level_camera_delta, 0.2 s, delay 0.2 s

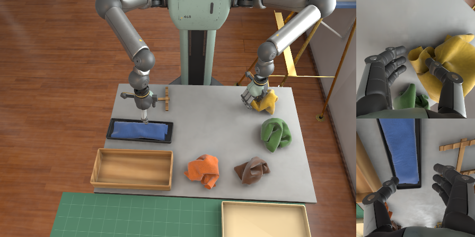R -171 967 657, 0 100 3, 8 -3 100, 71, tips 0 -45 145, 23 44 147, 0 44 147, -23 44 147. L 332 1053 770, 1 100 -1, 93 0 38, 39, tips 0 29 145, 23 -28 147, 0 -28 147, -23 -27 147. Base. Camera 1870, -3 84 54, 100 4 0

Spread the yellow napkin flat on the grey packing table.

R500500500500500500501i500500500m500500500r500500500 L500503500500500500499t500499500i500501500m500501500r500502500
